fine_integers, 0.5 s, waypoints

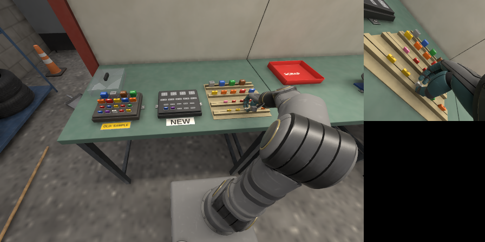R 446 -201 29, 11 0 -99, 99 0 11, 14, tips 12 26 104, 20 52 105, 5 53 105. Base. Camera 15 152 505, 62 -5 -78, -8 -100 0
44600,-20130,2937,21685,21680,1205,1398,1247,2624,10417,1974,5248,10478,499,5317,10494,0,0,0

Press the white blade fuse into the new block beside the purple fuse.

44658,-20071,2874,21681,21684,1203,594,1247,3024,10417,1975,4948,10478,499,4917,10494,13,-20,7
